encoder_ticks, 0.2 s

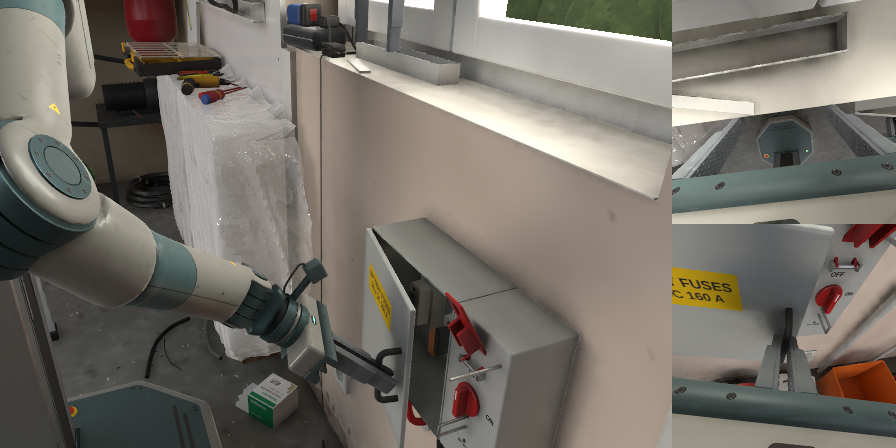R joints -15 71 -39 110 -27 -44 108, 454 -546 807, 75 -21 -62, -27 -96 0, 10. L joints 97 0 -81 67 93 -101 67, 656 -84 1222, 0 0 -100, 0 -100 0, 128. Torso joints 841. Camera 135 -1107 1369, 35 83 -43, 92 -39 1
1882,2857,1600,3303,1742,1544,3281,10,3155,2053,1128,2809,3108,896,2816,128,841

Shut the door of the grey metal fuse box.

1912,2847,1600,3281,1767,1559,3255,0,3155,2052,1128,2809,3108,896,2816,128,841
